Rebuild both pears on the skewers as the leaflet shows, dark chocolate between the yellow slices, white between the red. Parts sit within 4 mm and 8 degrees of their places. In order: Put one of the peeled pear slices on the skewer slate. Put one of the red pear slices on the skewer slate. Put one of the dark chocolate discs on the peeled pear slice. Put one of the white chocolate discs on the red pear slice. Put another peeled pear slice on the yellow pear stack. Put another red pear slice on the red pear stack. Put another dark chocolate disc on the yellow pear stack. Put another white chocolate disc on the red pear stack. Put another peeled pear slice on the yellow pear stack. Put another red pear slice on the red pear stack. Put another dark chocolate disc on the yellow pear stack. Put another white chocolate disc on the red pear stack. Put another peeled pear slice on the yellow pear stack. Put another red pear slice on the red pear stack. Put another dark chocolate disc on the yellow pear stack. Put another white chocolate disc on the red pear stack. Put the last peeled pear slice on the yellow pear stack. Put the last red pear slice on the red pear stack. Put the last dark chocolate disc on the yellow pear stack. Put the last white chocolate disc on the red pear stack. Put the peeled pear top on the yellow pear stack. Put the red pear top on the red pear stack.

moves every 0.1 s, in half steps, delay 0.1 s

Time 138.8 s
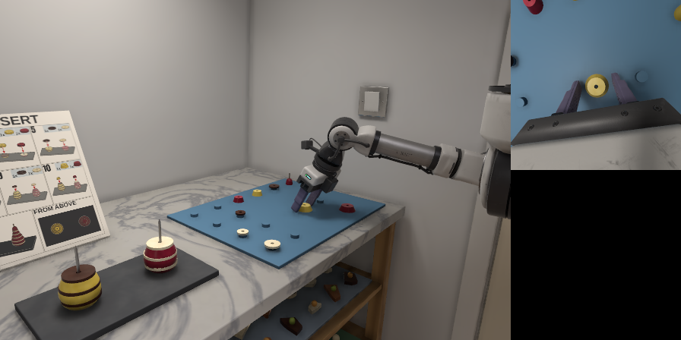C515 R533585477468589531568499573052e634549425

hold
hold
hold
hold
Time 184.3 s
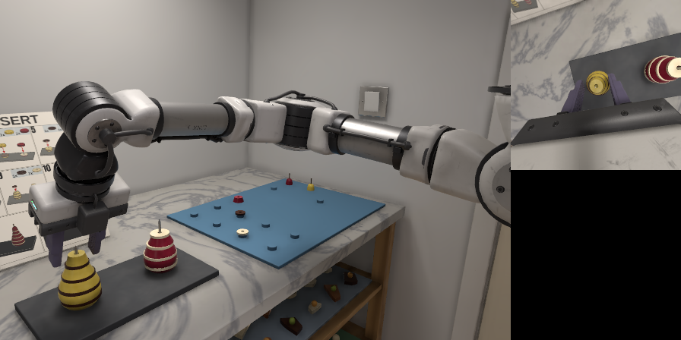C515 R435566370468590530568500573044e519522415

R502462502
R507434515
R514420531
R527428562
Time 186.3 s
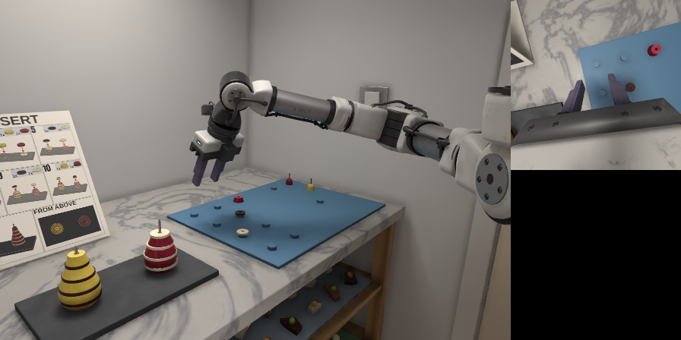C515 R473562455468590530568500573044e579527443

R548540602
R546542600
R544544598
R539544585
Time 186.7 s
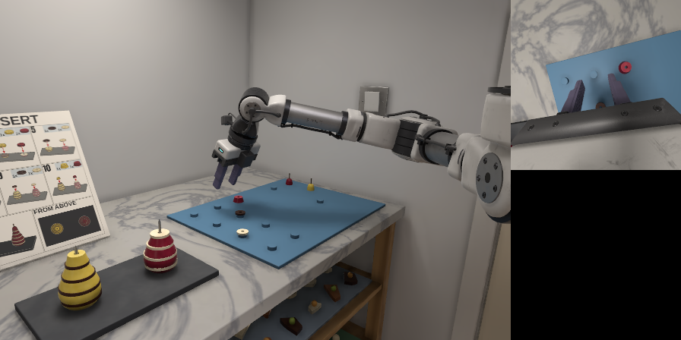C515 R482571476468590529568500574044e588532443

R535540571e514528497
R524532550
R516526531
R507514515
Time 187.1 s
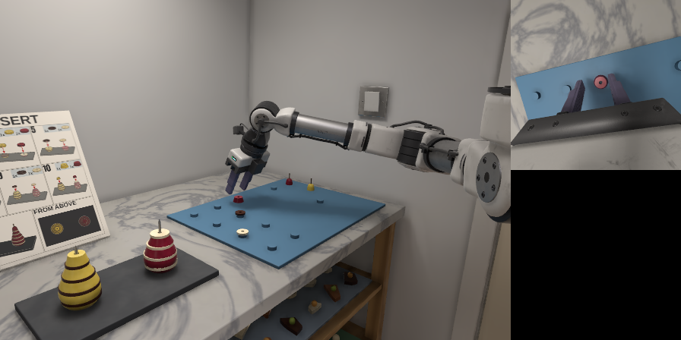C515 R488579490468590529568500573044e591538442

hold
hold
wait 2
R498508500
R498516500
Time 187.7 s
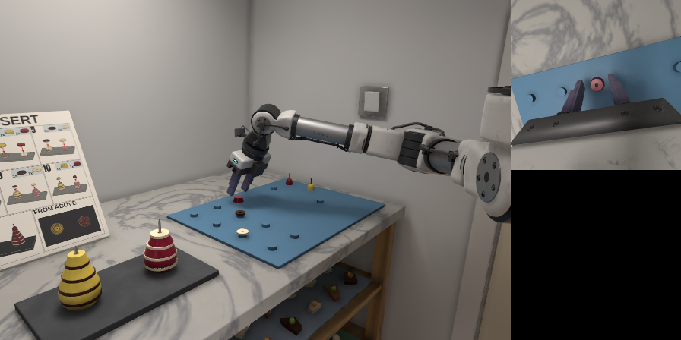C515 R489579491468590530568500573044e591538442

R498522500
R500522500
R500516500
R500508500
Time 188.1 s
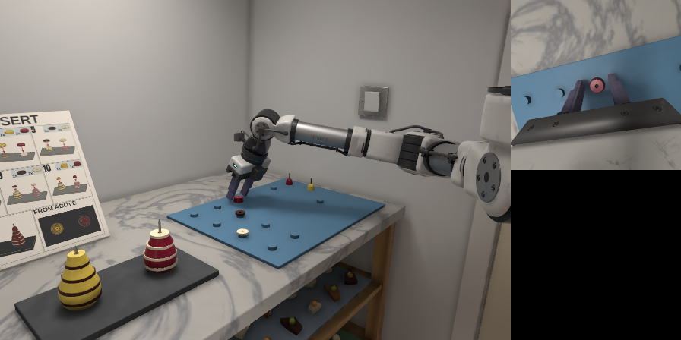C515 R488583491468590530568500573044e591540442

R500502500
hold
R500500500500500500479
hold
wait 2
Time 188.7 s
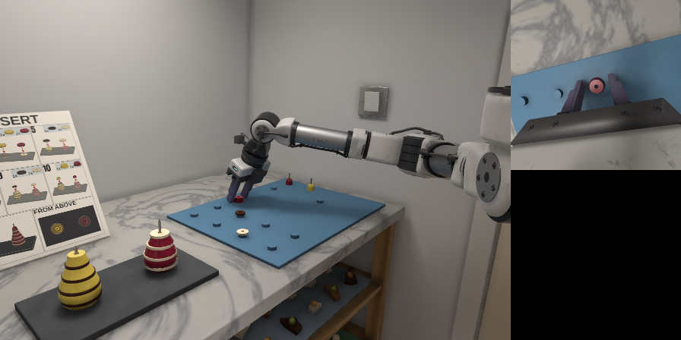C515 R488584491468590530568500573044e591541442

hold
hold
hold
hold
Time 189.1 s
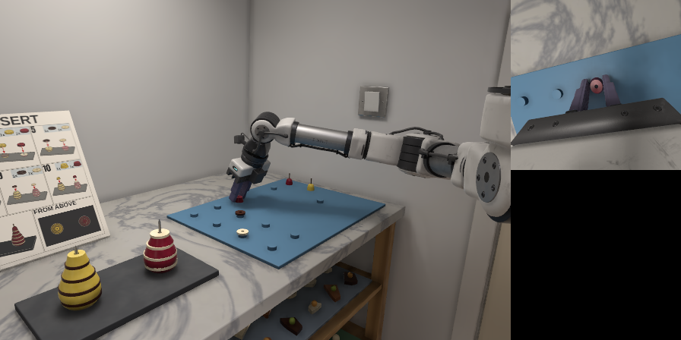C515 R488584491468590530568500573024e591541442

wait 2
R497488492
R494474477
R484462453
R475458430
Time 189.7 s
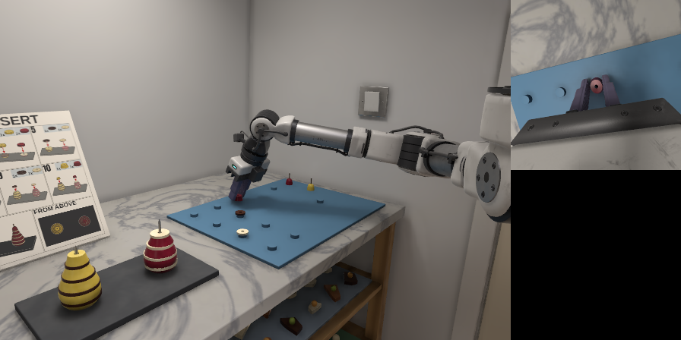C515 R488582489468590530568500573024e591540442

R469458411
R468460403
R468464401
R466468399
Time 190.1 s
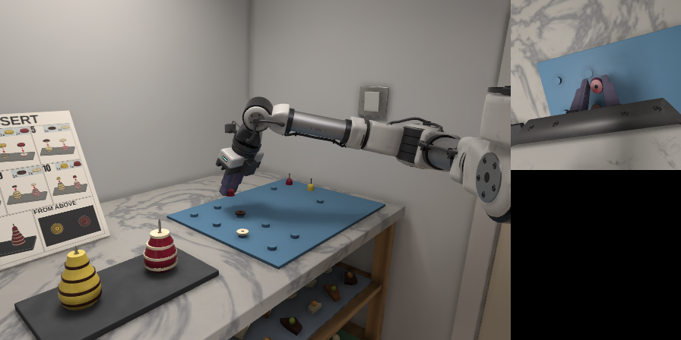C515 R482574472468590530568500573024e590535442

R466468399500500500500
R466470397
R464470397
R464472397e446484498
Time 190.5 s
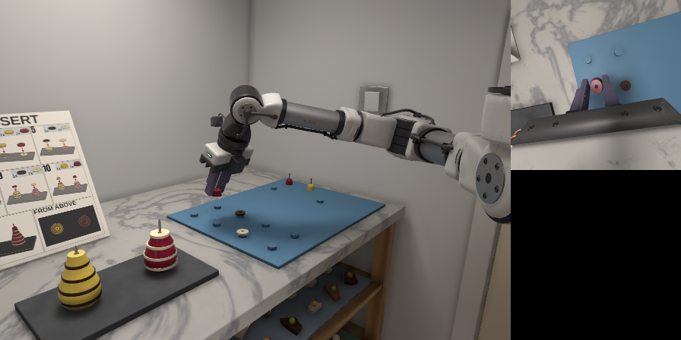C515 R476567451468590530568500573024e583531443

R466474397e440490497
R466476397e436484493
R466476397
R464478397
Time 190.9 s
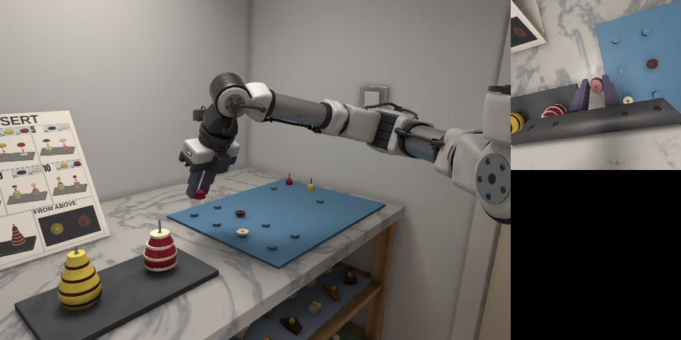C515 R469562430468590530568500573024e571528442

R464478397
R466482399
R471486411
R476492426
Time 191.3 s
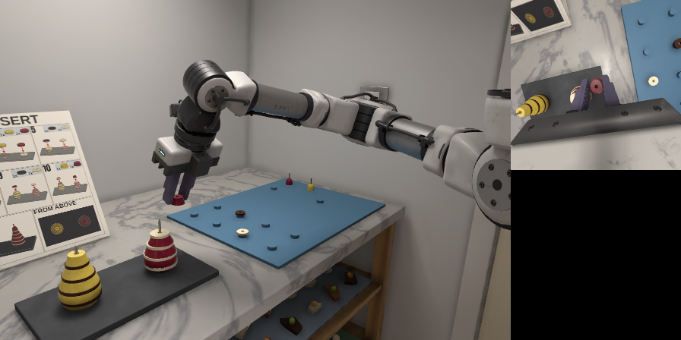C515 R462557409468590530568500573024e556523438

R482500446
R489504465
R495504484
hold
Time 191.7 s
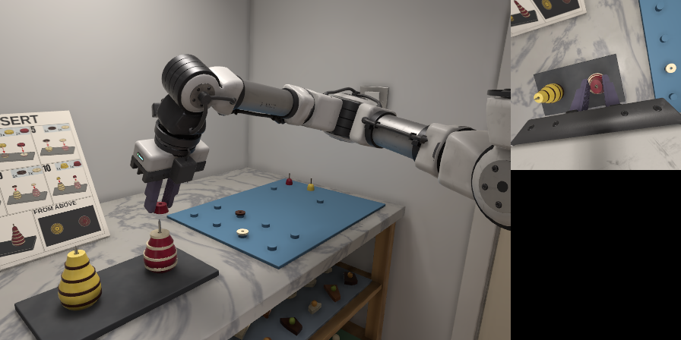C515 R459557397468590530568500573024e547521434

hold
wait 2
R498508500
R498518500
R500526500
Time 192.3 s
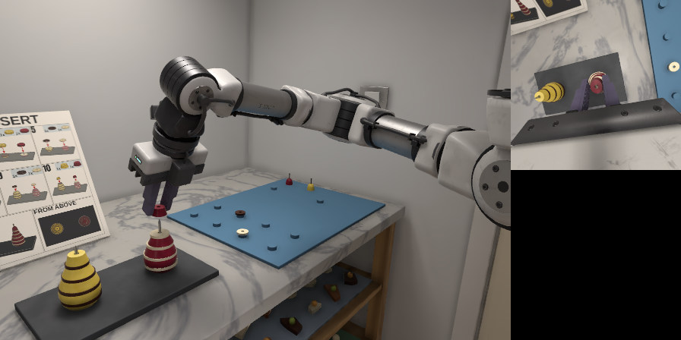C515 R458558396468590530568500573024e547521434

R500528500
R500530500
R500530500
R500522500
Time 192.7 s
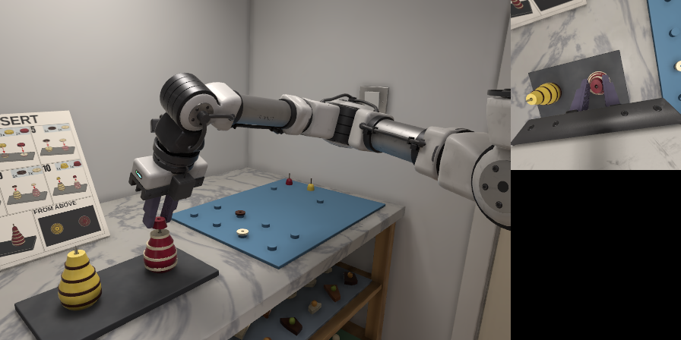C515 R458564396468590530568500573024e547524435

R500510500500500500520
hold
hold
hold
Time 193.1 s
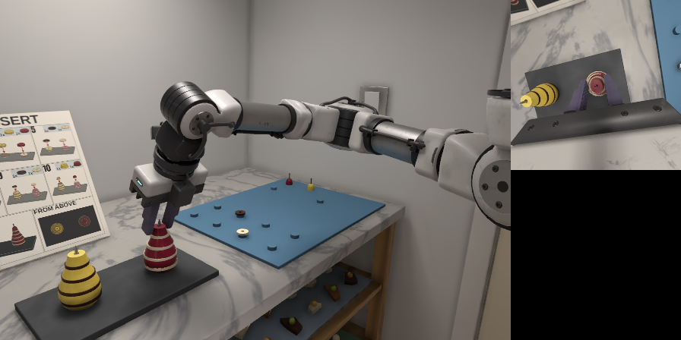C515 R458566396468590530568500573036e547525435

hold
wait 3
R500484500
R502464500
R505440508
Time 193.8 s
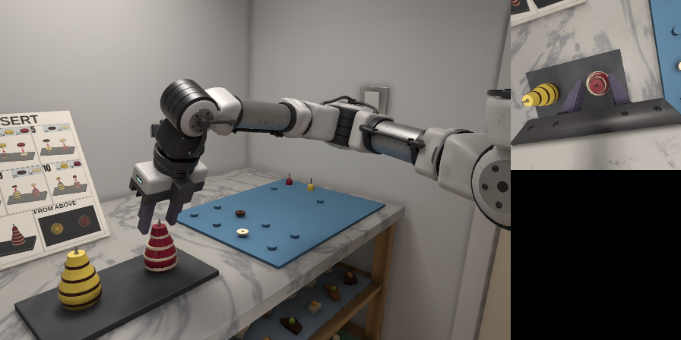C515 R458564396468590530568500573044e547525435

R510428521
R524440550
R538464575500500500494
R547494592
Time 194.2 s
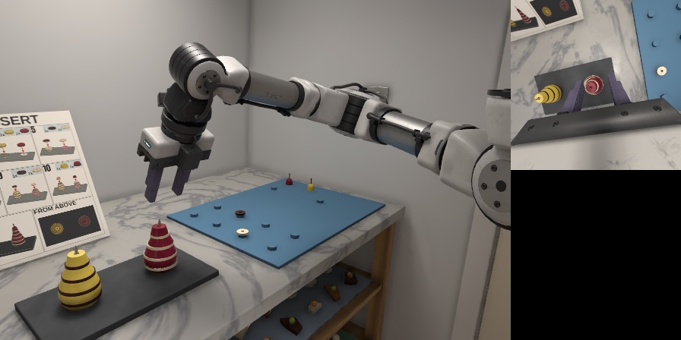C515 R462552403468590530568500573044e551518436

R551514596
R551530596
R549538594
R547544592
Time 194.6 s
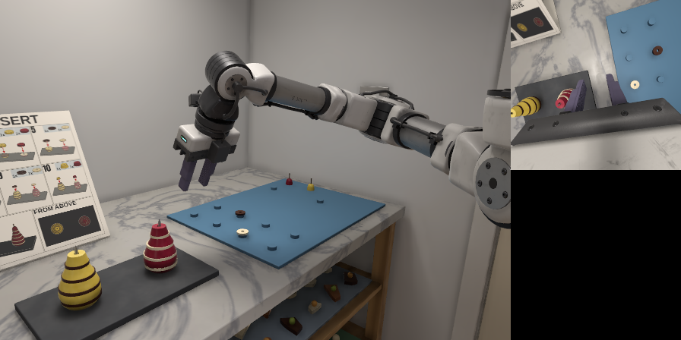C515 R472555422468590530568500573038e568522441

R547546592
R547548590
R547550588
R545554586
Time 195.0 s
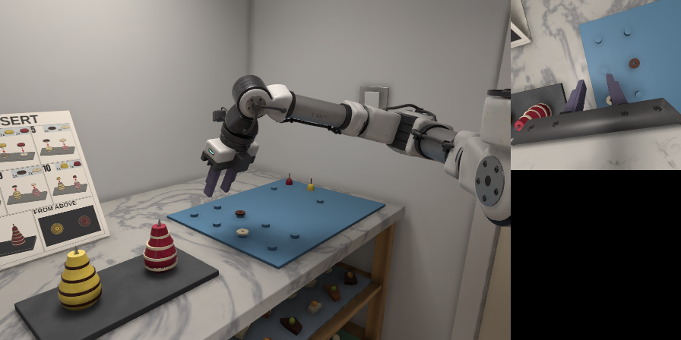C515 R481564441468590530568500573038e584529443

R544556584
R537552571
R531544559
R521534540
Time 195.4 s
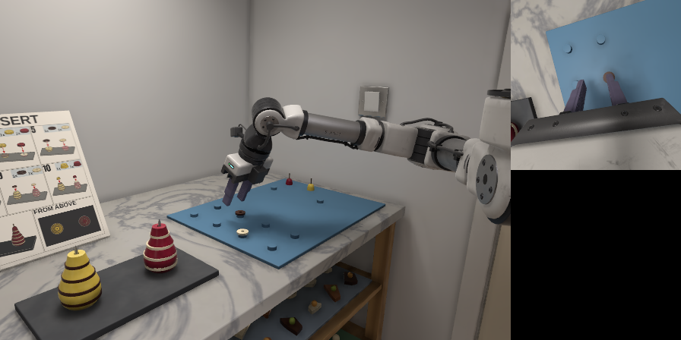C515 R489576458468590530568500573038e598537441

R514524525
R505514510
hold
hold
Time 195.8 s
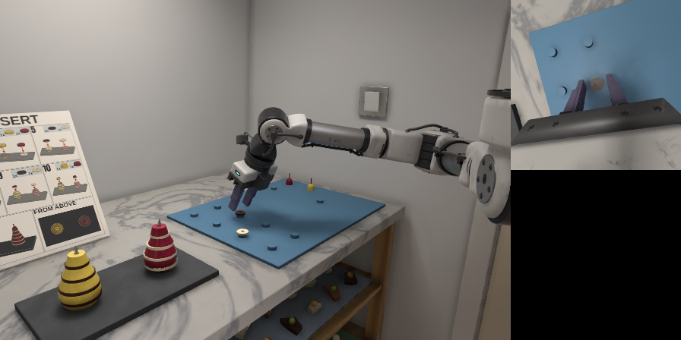C515 R491580462468590530568500573038e600539441

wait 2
R500506500
R500512500
R500518500
R500518500
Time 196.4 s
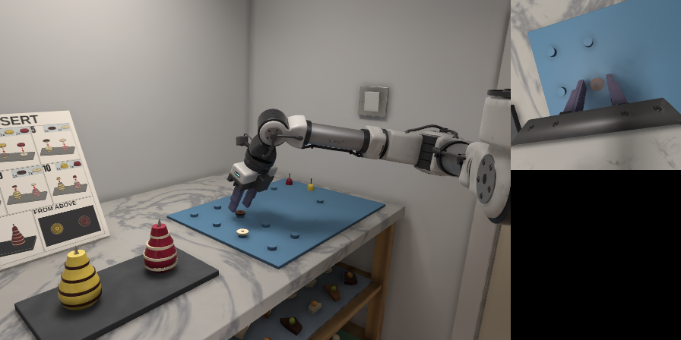C515 R491581462468590530568500573038e600540441

R500514500
R500508500
hold
hold
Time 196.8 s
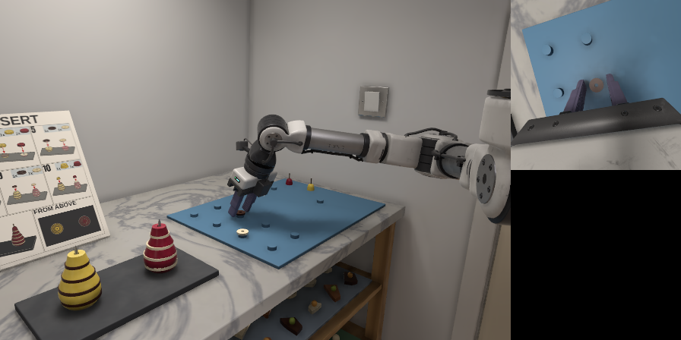C515 R491584462468590530568500573038e600541441

R500500500500500500484
hold
hold
hold
hold
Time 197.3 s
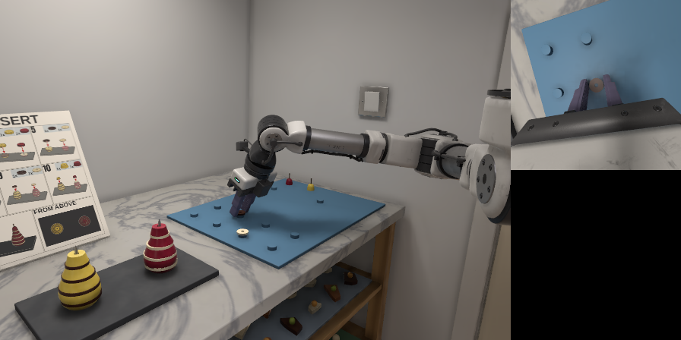C515 R491584462468590530568500573024e600541441

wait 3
R496484494
R489466485
R475450460
R459446435
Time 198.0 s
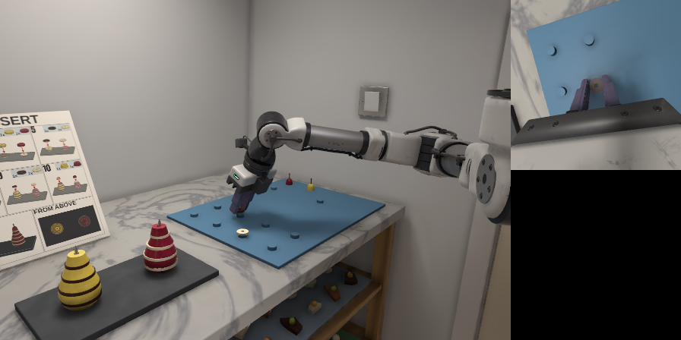C515 R490581460468590530568500573024e599539441

R446448416
R441454409
R439460403
R437466403
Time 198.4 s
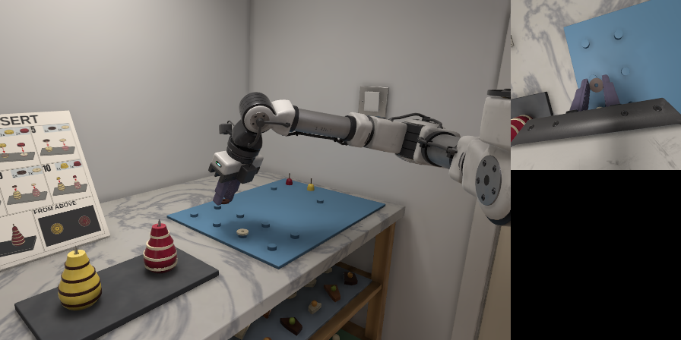C515 R481570445468590530568500573024e587533443

R438470401
R438474401
R438476399498500500500
R436476399
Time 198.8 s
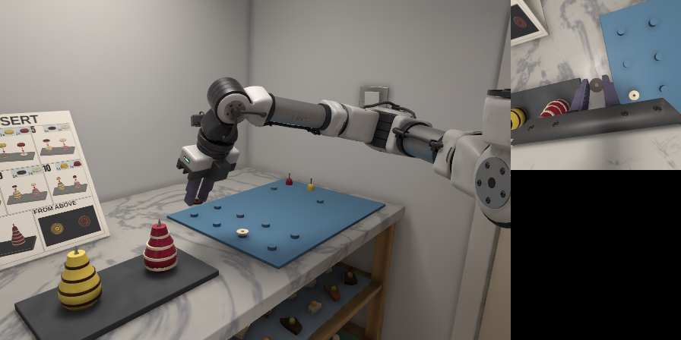C515 R468564424468590530568500573024e569527442

R436478401
R436482401
R438484399
R436486399
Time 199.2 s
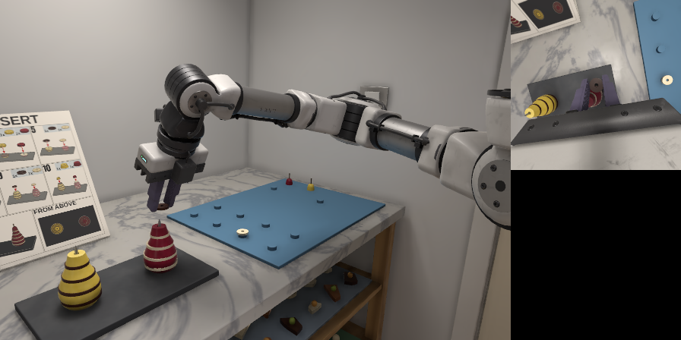C515 R456559404468590530568500573024e549522435

R436486399e400488442
R438490401
R445496409
R454502424
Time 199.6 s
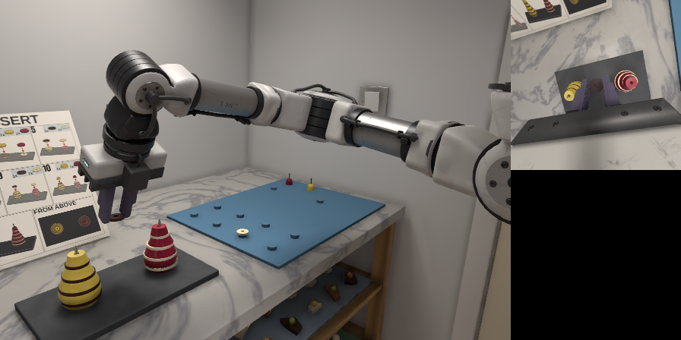C515 R443556383468590530568500573024e529519424

R466502447
R477506466
R489506485
R496504494
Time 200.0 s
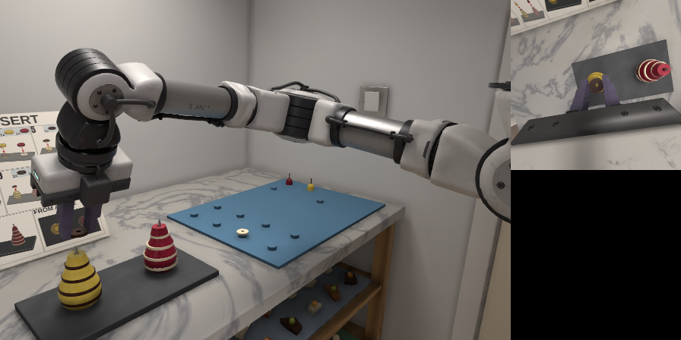C515 R435557371468590530568500573024e519518415

R500500500
hold
hold
R500506500
R500514498
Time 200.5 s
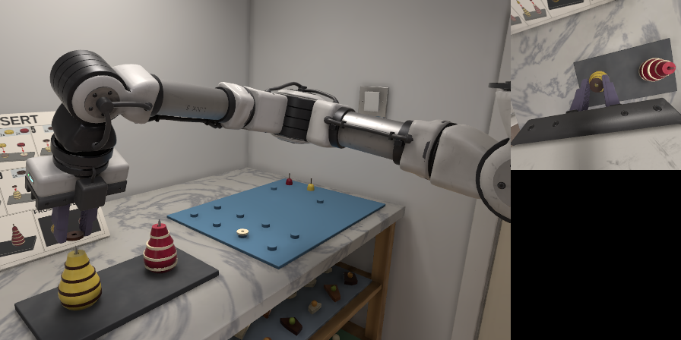C515 R435557370468590530568500573024e519518414

R500520498
R498520500
R500518500
R500516500
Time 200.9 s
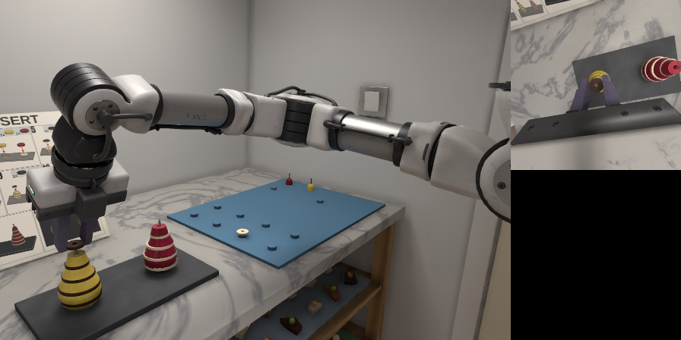C515 R435562370468590530568500573024e519520415

R500512500
R500508500500500500514
R500504500
hold
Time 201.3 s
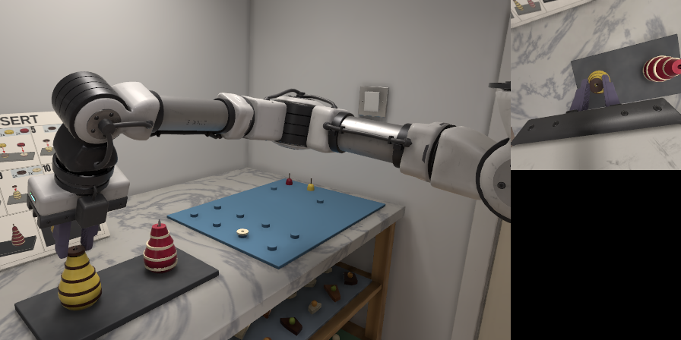C515 R435563370467590530568500573024e519521415

hold
hold
hold
R500484500
R502466502
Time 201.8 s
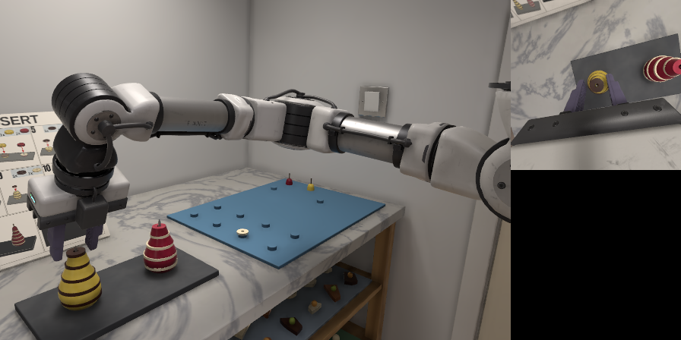C515 R435563370468590530568500573038e519521415

R513442513
R526428528
R546438550e549462538
R565462567e576456554
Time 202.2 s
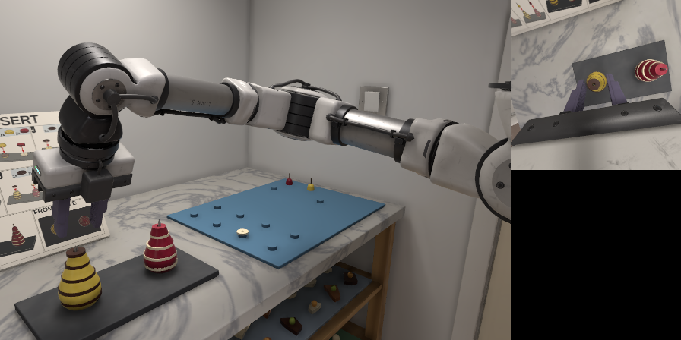C515 R437553372467590530568501573038e521516416

R574488580e591476563
R576504582e590500559
R576518580e590520555
R576526578
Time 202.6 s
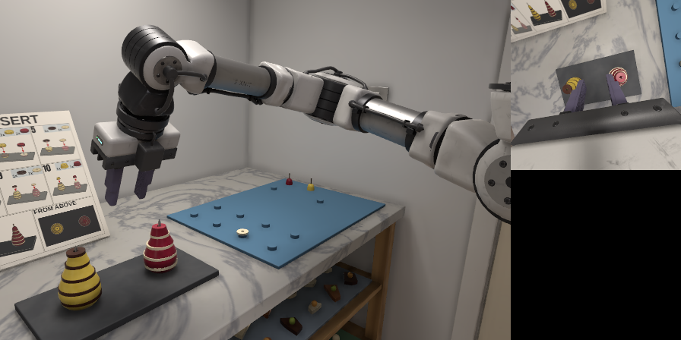C515 R453549390467590530568501573038e543512431

R574532578
R572534578
R572540576
R572544574
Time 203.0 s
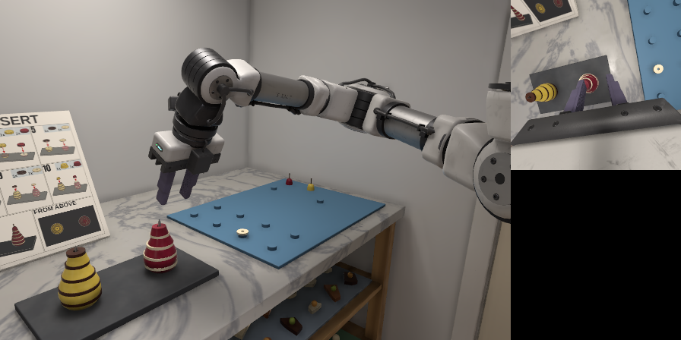C515 R466555404468590530568500573038e558517438

R570548574
R568550574
R567554569502502500500
R563556565
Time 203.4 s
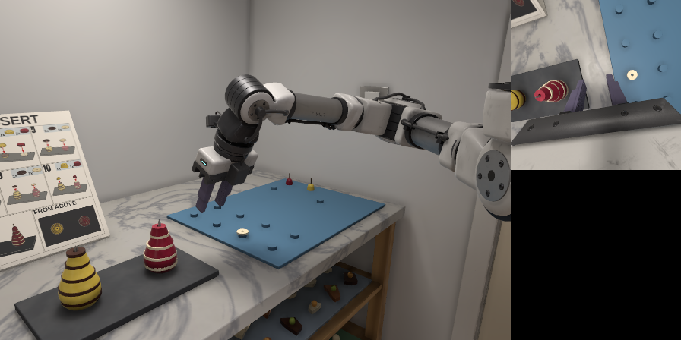C515 R481565419468590529568500573038e579524443

R554554556
R543550545
R528540528
R515530515
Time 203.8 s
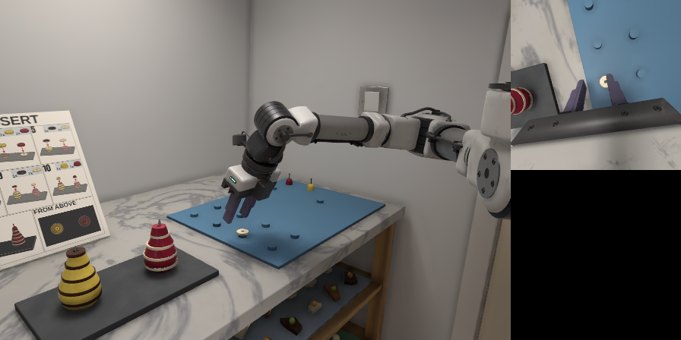C515 R492576431468590530569500573038e596531442

R506516506
hold
hold
R500500500
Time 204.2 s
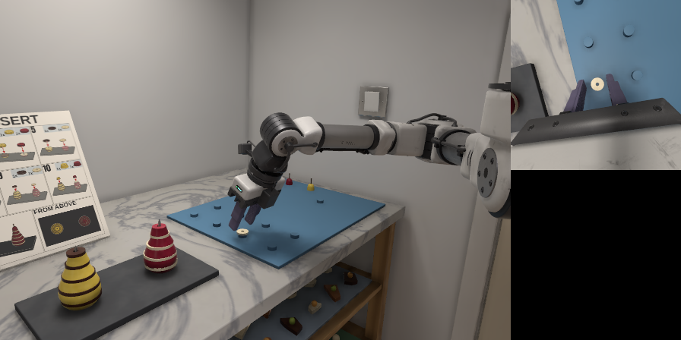C515 R494580433468590530569500573038e599533441

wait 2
R500506500
R502512500
R502518500
R502518500
R500514500
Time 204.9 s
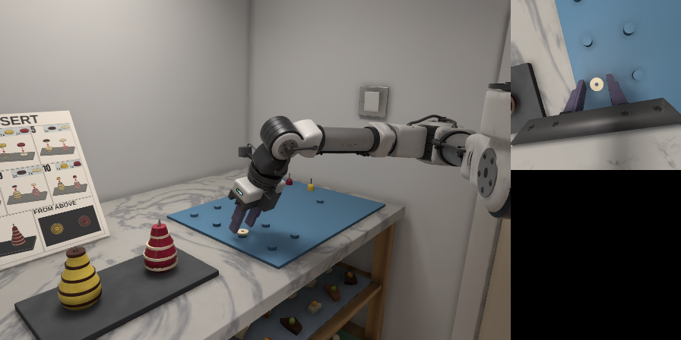C515 R494582433468590530569500573038e599534441

hold
R500502500
R500500500500500500484
hold
hold
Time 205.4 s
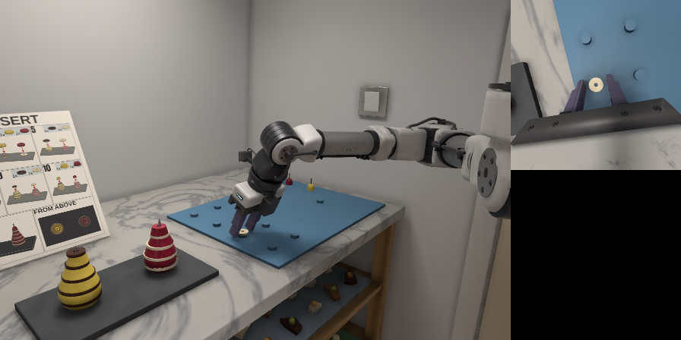C515 R494584433468590530569500573038e599535441

hold
hold
hold
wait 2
R496484498
